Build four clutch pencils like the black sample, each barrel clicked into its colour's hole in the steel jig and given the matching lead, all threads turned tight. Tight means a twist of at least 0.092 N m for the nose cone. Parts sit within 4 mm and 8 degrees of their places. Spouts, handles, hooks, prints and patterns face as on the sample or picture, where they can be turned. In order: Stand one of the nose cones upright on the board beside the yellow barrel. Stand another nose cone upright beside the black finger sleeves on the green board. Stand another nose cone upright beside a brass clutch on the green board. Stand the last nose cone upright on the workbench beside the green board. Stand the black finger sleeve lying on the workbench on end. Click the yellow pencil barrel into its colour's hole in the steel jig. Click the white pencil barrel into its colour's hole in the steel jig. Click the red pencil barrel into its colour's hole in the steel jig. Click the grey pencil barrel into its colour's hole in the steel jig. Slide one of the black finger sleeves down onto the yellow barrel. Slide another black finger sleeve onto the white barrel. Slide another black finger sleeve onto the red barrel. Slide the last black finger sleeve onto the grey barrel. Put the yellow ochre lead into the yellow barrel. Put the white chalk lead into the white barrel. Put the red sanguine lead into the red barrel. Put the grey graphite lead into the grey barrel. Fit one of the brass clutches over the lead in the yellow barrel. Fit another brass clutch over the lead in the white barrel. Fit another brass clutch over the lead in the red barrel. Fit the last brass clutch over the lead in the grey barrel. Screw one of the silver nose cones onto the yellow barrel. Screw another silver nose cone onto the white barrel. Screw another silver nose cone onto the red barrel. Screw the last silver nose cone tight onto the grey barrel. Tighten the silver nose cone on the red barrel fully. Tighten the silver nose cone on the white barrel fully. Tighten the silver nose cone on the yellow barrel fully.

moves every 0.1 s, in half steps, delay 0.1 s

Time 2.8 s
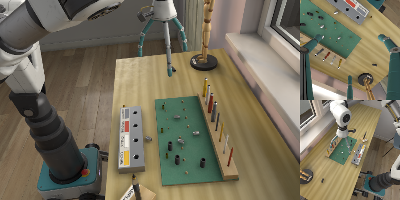C540 R507605429500600500488500599175t500404700i583548700m417548700e476520347

R497498501
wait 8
R500498500
R507500490t500506500i495497500m505497500
R520504476t500512500i490494500m510494500
R537508455t500512500i490494500m510494500
R551512440t500511500i491495500m509495500
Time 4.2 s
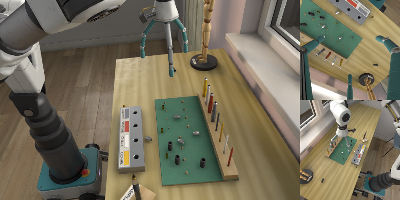C540 R510606426500600500488500599157t500415700i574542700m426542700e476521345

R559514428t500511500i490495500m510495500
R557516427t500511500i490495500m510495500
R549512439t500511500i491495500m509495500
R538508454t500511500i491494500m509494500
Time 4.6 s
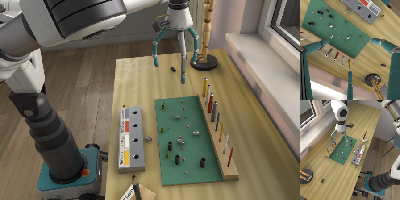C540 R520609414499600500488499599131t500429700i562536700m438536700e475525338

R522504473t500511500i491494500m509494500
Rt500511500i490494500m510494500
Rt500511500i490495500m510494500
Rt500511500i490494500m510494500
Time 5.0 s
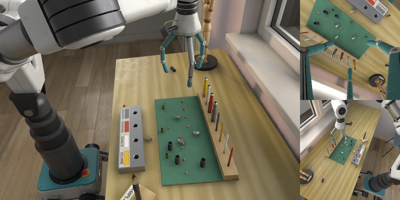C540 R523610411500600500488500599103t500443700i550529700m450529700e475526336

Rt500511500i490494500m510494500
Rt500512500i490494500m510494500
Rt500512500i490494500m510494500
R496496503t500512500i490494500m511494500
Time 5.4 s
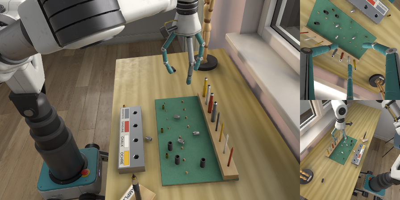C540 R523610411500600500488500599073t500458700i538522700m462522700e475526336

R496494505t500512500i489494500m511494500
Rt500513500i489494500m511494500
Rt500512500i489494500m511494500
Rt500506500i495497500m505497500
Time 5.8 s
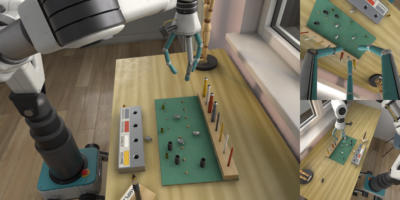C540 R523609411500600500488500599042t500474700i525514700m475514700e475526336

Rt500503500i495497500m505497500
Rt500504499i496497499m504498499
Rt500508498i490494497m510495497
Rt500500499i499499500m501499500 B498503500
